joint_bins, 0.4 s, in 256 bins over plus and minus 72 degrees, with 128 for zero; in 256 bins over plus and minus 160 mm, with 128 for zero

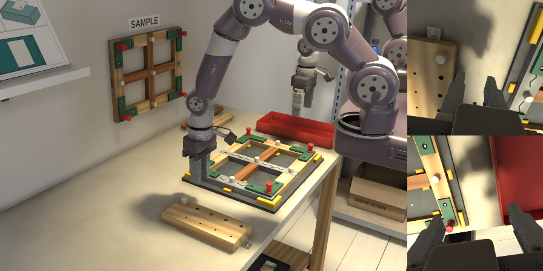R joints 4 24 20 123 0 13 -4, 355 -211 148, 0 0 -100, 0 -100 0, 94. L joints 16 45 18 96 0 21 -16, 441 302 78, -1 0 -100, 0 -100 0, 30. Torso joints 780. Base. Camera -126 1135 647, 51 -76 -40, -83 -56 2

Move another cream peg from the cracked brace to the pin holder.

128 128 128 128 128 128 128 255 104 122 134 137 129 119 152 81 128 128 128 128
